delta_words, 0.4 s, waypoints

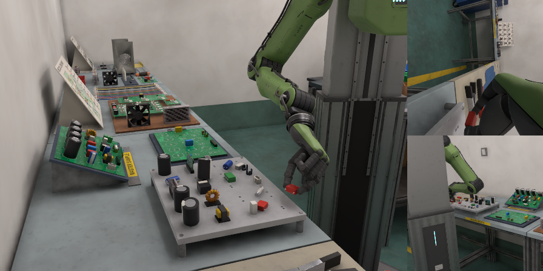R 195 371 720, -56 69 -45, 63 0 -78, 12, tips 15 28 124, 15 64 126, 7 45 63, -10 42 56. Base. Camera 414, -1 33 94, 100 2 0

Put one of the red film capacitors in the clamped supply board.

R left 2 up 64 near 4 tipnear 3 ccw 4 tipleft 1 close 12t502520493i504480493m500500500r500500501 B500500500
